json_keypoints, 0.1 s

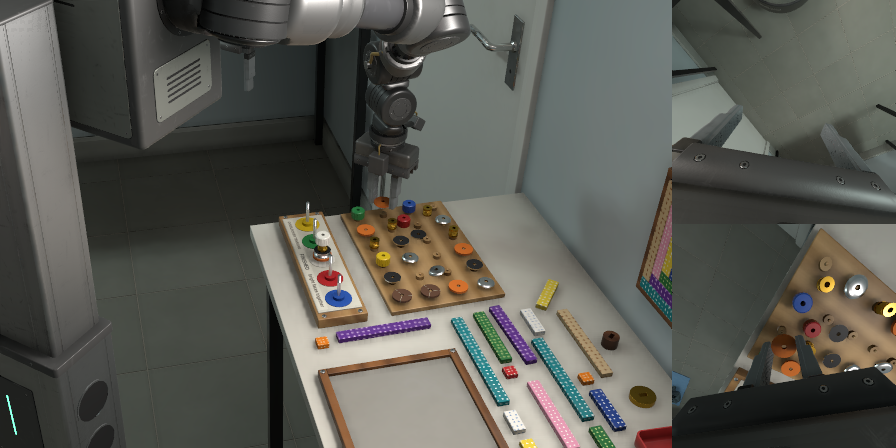R 554 -239 56, 0 0 -100, -1 -100 0, 32. L 633 173 170, 0 0 -100, 0 100 0, 110. Camera -801 -832 1010, 73 37 -57, 48 -88 3
{"right": {"points": [554.3, -239.5, 175.9, 554.5, -213.3, 55.9, 554.0, -265.4, 55.9]}, "left": {"points": [633.1, 172.7, 290.1, 633.1, 237.6, 170.1, 633.1, 107.6, 170.1]}}

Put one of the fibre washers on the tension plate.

{"right": {"points": [514.0, -250.1, 192.7, 513.9, -237.6, 72.9, 513.7, -257.6, 72.5]}, "left": {"points": [632.8, 172.3, 290.4, 632.6, 237.3, 170.5, 632.9, 107.3, 170.4]}}
